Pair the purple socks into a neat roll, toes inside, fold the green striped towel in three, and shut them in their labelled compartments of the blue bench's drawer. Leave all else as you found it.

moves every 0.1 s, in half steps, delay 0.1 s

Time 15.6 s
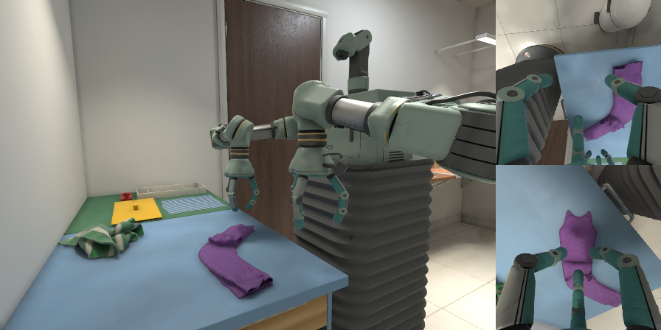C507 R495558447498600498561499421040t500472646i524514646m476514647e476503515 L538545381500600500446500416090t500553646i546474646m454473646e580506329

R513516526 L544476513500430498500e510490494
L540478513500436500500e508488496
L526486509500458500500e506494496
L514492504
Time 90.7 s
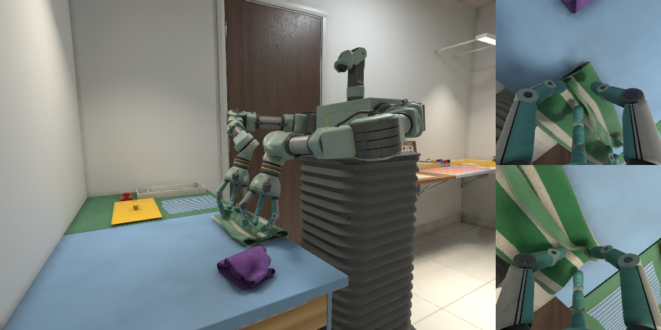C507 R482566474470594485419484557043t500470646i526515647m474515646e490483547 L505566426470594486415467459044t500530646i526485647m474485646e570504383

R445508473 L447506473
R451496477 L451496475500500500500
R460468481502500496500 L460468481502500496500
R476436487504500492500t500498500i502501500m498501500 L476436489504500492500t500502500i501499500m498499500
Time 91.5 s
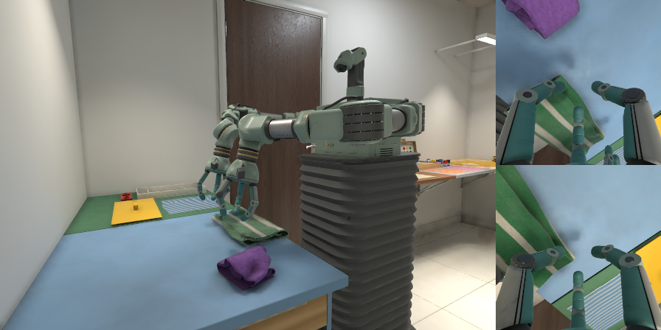C507 R469554467478597488418488556047t500468646i527516647m473515646e491477542 L492554420477597489413475458047t500532647i527484647m472484646e564495388

L502498500
hold
hold
hold
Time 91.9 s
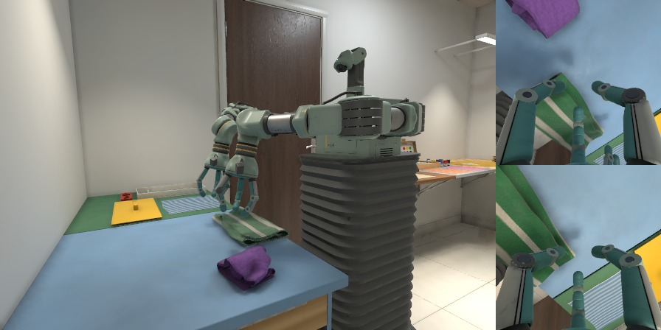C507 R469553467479597489418489556048t500468646i528516647m472516646e491476541 L492553420479597490412476458048t500532647i527484647m472484646e564494388

R502496502
R500496504
hold
R502498502
hold
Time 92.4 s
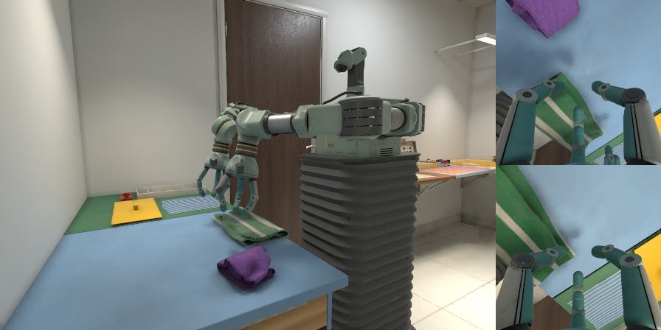C507 R469553468479597489418489556048t500468646i528516647m472516646e491476542 L492553420478597490412476458048t500532647i527484647m472484646e564494388

hold
R532492497504484504500t500496500i504502500m496502500 L509498470500522494500t500509500i508496500m493496500
R564486493510466506500 L515498440500544490500t500517500i515492500m486491500
R596478488512448508500i503502500m497502500 L518496416500560486500t500524500i521488500m479488500
R606476486514442510500 L520496412500564486500t500526500i524486500m476486500
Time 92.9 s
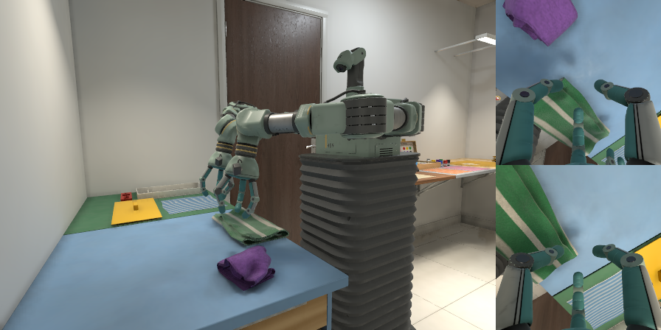C507 R476552467478597489412485544054t500465646i531517647m469517647e492472540 L493553414481598493406480474069t500543647i536479647m464479647e568492384

R602478488512444510500 L520496412500566484500t500525500i525486500m475486500
R586482492512452508500 L520498414498566484500t500516500i517490499
R552488497508472504500 L518496414498566486500t500510500
L516498416498566486500t500506499
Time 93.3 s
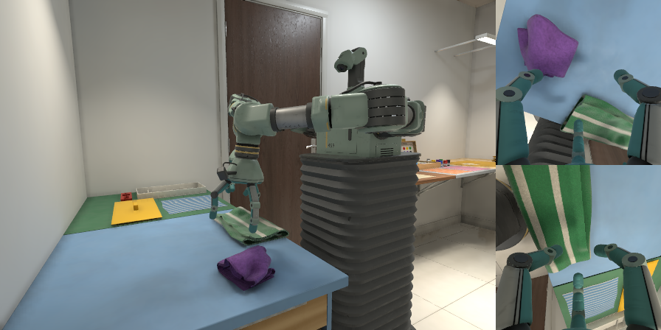C507 R493548464476596489403477511056t500464646i531518647m469518647e495466535 L497553397490599499402490515127t500571647i562464647m437464647e572489381

R504498502500498500500 L518498418498564486500
R502498502 L516498426498560486500t500501500
L513496452498540490500t500499500
hold
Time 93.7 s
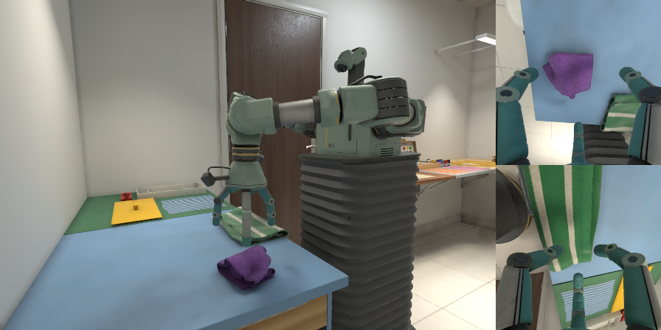C507 R495548464476596489403477508056t500464646i531518647m469518647e495466535 L500553382499600501415499552132t500575646i564463646m436463647e571486381

hold
hold
hold
hold
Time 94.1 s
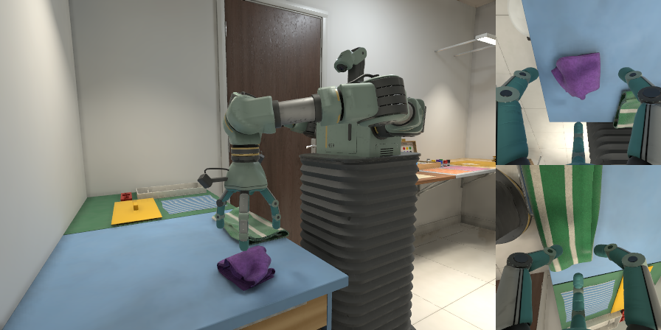C507 R495548464476596489403477508056t500464646i531518647m469518647e495466535 L500553380500600500417500556132t500574646i564463646m436463647e571486382

hold
L500498504
hold
hold
hold
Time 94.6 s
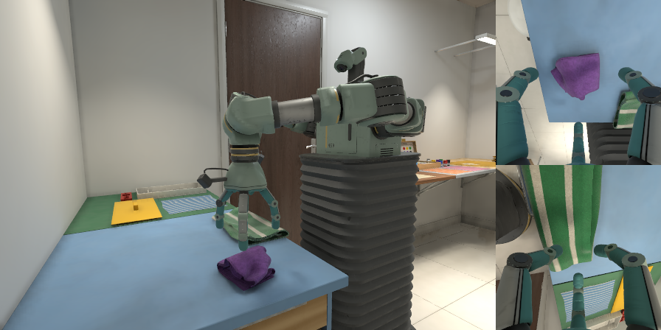C507 R495548464476596489403477508056t500464646i531518647m469518647e495466535 L500553380500600500417500556132t500574646i564463646m436463647e571486382

L504518502
L502540502500502500500
L502560502
L502566502
L502564502
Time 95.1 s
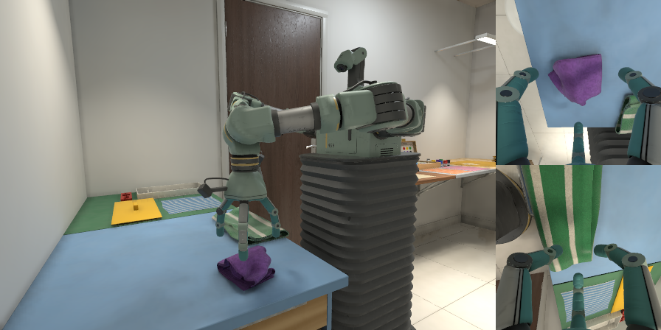C507 R495548464476596489403477508056t500464646i531518647m469518647e495466535 L500561380500600500417500556132t500574646i564463646m436463647e570492382

L502558502
L502550504
L504542504
L502526502
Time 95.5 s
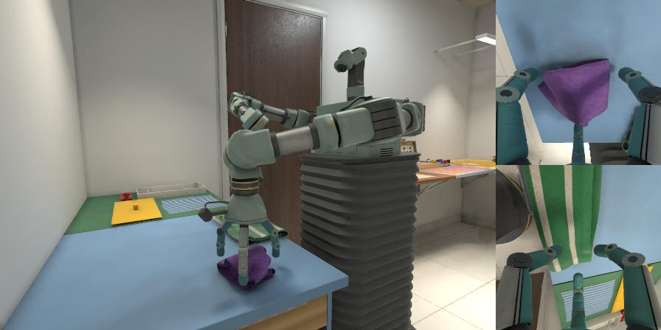C507 R495548464476596489403477508056t500464646i531518647m469518647e495466535 L500572381500600500417500556132t500574646i564463646m436463647e569498383

hold
hold
Lt500496500i496502500m503502500
Lt500488500i489506500m510505500
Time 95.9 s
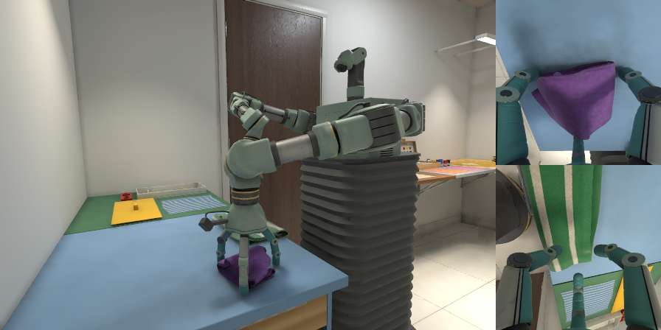C507 R495548464476596489403477508056t500464646i531518647m469518647e495466535 L500575380500600500417500556130t500573647i563464646m436463647e569500383

Li489506500m510505500
Lt500491500i489506500m509505500
Lt500495500i489506500m509506500
Lt500496500i489506500m510506500
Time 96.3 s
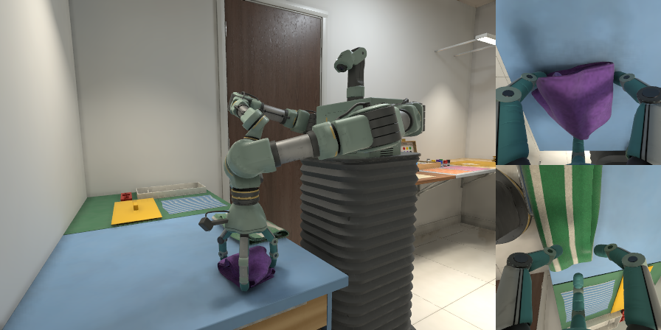C507 R495548464476596489403477508056t500464646i531518647m469518647e495466535 L500575380500600500417500556103t500561647i550471646m448470647e569500383

Lt500495500i489506500m510506500
Lt500493500i490506500m510505500
Lt500491500i496503500m510506500
Lt500491500i496503500m504502500
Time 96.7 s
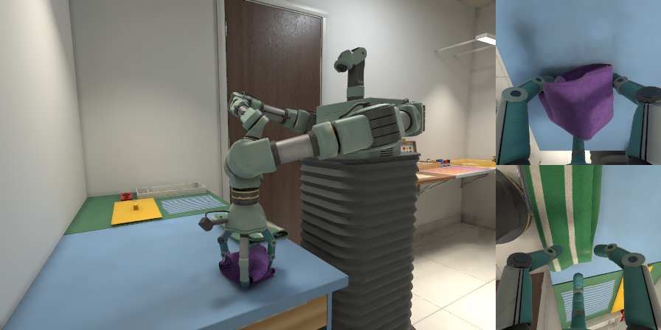C507 R495548464476596489403477508056t500464646i531518647m469518647e495466535 L500575380500600500417500556084t500555647i539477647m458476647e569500383

Lt500491500i497502500m504503500
Lt500498500i499501500m501501499
Lt500492499i487507498m514508497
Lt500482496i476514492m525514492
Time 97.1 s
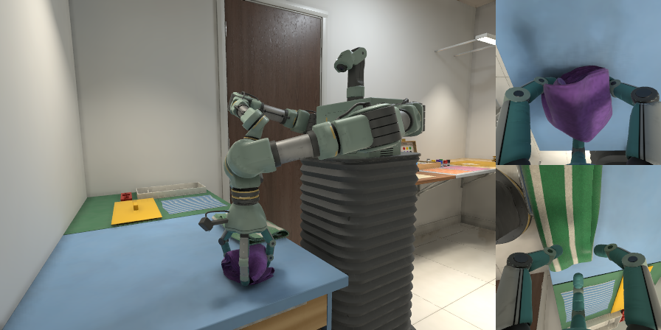C507 R495548464476596489403477508056t500464646i531518647m469518647e495466535 L500575380500600500417500556070t500547646i536479646m464480646e569500383

Lt500475494i469518488m531518488
Li478513491m522513491
Lt500492499i492504499m508505499
Lt500499502i501499504m500499504
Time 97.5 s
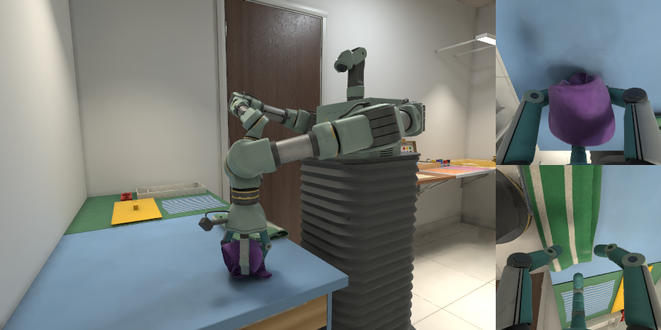C507 R495548464476596489403477508056t500464646i531518647m469518647e495466535 L500575380500600500417500556019t500525642i512494639m488494639e569500383

Lt500501503i503497505m498498505
Lt500501502i503498503m498498503
Li502499502m498499502
Lt500500501i502499502
Lt500501501i502499502m498499502
hold
Lm499499501
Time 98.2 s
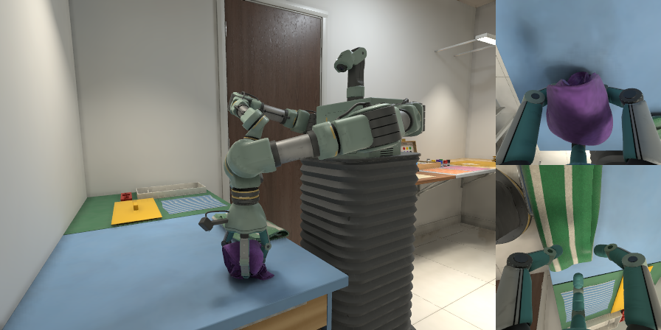C507 R495548464476596489403477508056t500464646i531518647m469518647e495466535 L500575380500600500417500556028t500528646i517490645m483491646e569499383

L504490502
L504468502m499499500
L504440502i501499500
L506414504
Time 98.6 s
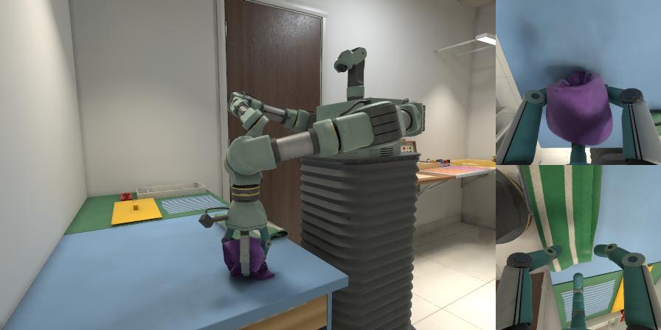C507 R495548464476597489403477508056t500464646i531518647m469518647e495466535 L500570380500600500417500556030t500528646i517490646m482490646e570496383

L518404510
L540410521
L561424533
L579444540i500500501m500500501
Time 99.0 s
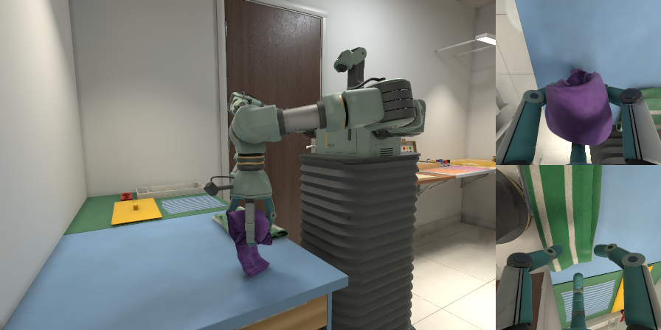C507 R495548464476596489403477508056t500464646i531518647m469518647e495466535 L506554384500600500417500556031t500528646i518489646m482490646e577486377

L585460542e561484463
L579472540
L561478533
L534486519
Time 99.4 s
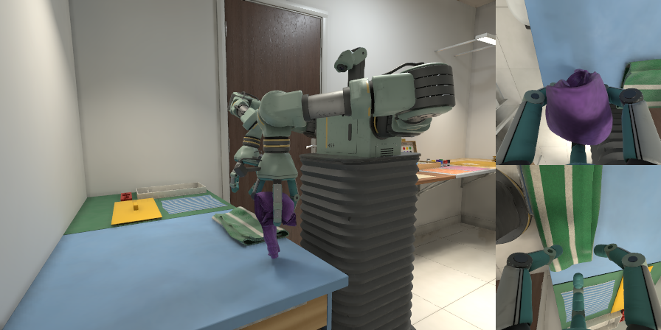C507 R495548464476596489403477508056t500464646i531518647m469518647e495466535 L520548390499600500417500556031t500528646i518489647m482489647e588483371

L514492510
L502496504
hold
hold
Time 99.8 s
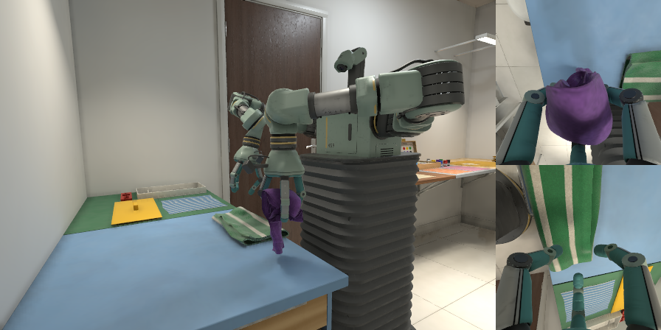C507 R495548464476597489403477508056t500464646i531518647m469518647e495466535 L522548391500600500417500556031t500528646i518489647m482489647e589483370

hold
hold
hold
hold
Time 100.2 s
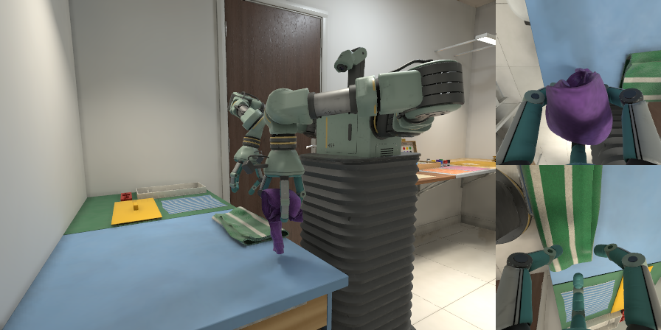C507 R495548464476596489403477508056t500464646i531518647m469518647e495466535 L522548391500600500417500556031t500528646i518489647m482489647e589483370

hold
hold
hold
hold
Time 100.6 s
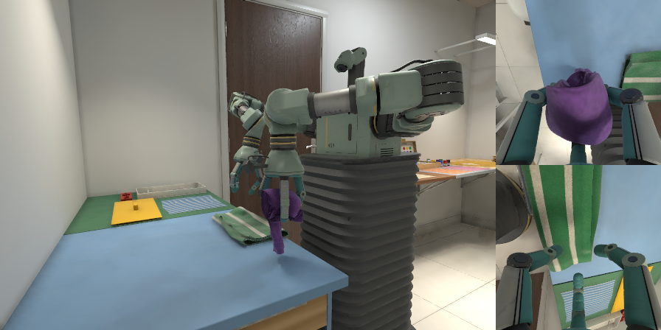C507 R495548464476596489403477508056t500464646i531518647m469518647e495466535 L522548391500600500417500556031t500528646i518489647m482489647e589483370

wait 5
B499500500
B498500500
B496500500
B495501500
